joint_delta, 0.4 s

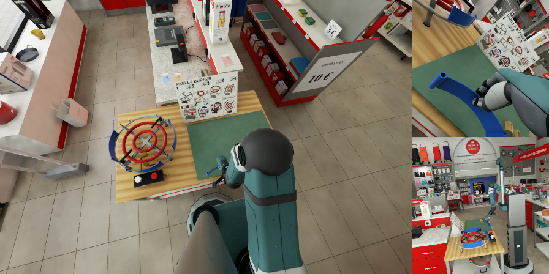R joints -85 52 135 -44 -9, 84 393 90, 9 -1 -100, -4 100 -1, 0, tips 15 41 124, 22 52 126, 5 53 125. Torso joints 843. Base. Head 77 66. Camera -48 231 921, 9 40 -91, 98 -22 0

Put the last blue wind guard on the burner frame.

R623442465593499500t502519491i498486494m500493497 B500500500
